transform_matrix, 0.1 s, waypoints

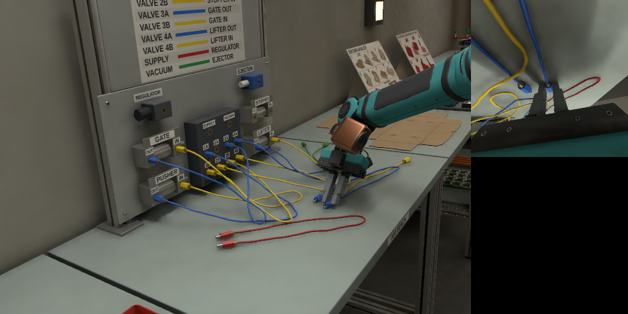R 633 161 16, -28 55 -79, -89 -46 0, 14. Camera -236 702 472, 90 -31 -31, -35 -93 -7
matrix: 0.367 -0.886 -0.284 0.633 -0.697 -0.464 0.547 0.161 -0.616 -0.003 -0.787 0.016; gripper: 0.014

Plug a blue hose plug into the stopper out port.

matrix: 0.363 -0.886 -0.288 0.633 -0.692 -0.463 0.554 0.161 -0.624 -0.001 -0.781 0.024; gripper: 0.000
